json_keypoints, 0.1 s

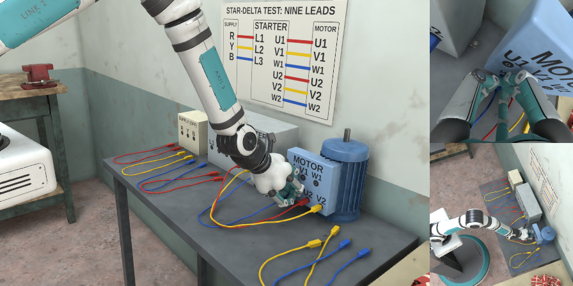R 673 -270 54, 68 -18 -71, -46 -86 -22, 5, tips 0 -10 140, 7 -3 139, 5 7 140, -4 12 142, -12 -9 142. Base. Camera -55 -674 493, 69 63 -35, 68 -74 0
{"arm": {"points": [592.0, -248.1, 140.1, 678.8, -258.9, 57.1, 667.6, -280.2, 51.8], "thumb": [0.0, -9.6, 140.4], "index": [7.1, -2.7, 138.7], "middle": [5.0, 6.9, 139.6], "ring": [-3.5, 12.4, 141.7], "little": [-11.6, -9.0, 141.7]}, "base": [0.0, 0.0, 0.000]}

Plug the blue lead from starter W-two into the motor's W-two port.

{"arm": {"points": [591.8, -248.5, 139.9, 679.1, -258.6, 57.2, 667.7, -280.5, 51.7], "thumb": [0.0, 4.0, 130.4], "index": [-11.3, 3.7, 123.3], "middle": [-8.6, -11.4, 122.1], "ring": [8.4, -11.6, 121.1], "little": [12.4, 5.8, 121.2]}}
